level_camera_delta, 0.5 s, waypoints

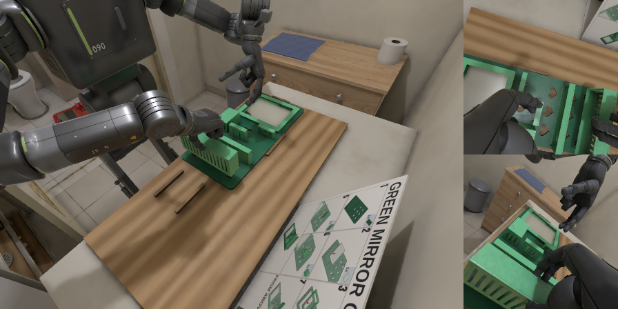R -91 448 459, 7 99 10, 61 -12 78, 32, tips 15 21 124, 24 68 125, 6 68 126, -10 43 56, -22 41 51. L -7 379 596, -68 61 -40, -69 -72 10, 95, tips 15 8 124, 24 -102 125, 6 -102 125, -10 -41 66, -22 -39 60. Base. Camera 1440, -4 74 67, 100 6 0

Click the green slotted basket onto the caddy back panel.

R499508501499501501485t503531490i498486496m499484494r500500500l500500500 L551492554503550446501t500501500i500500500m500500500r500500499l500500498
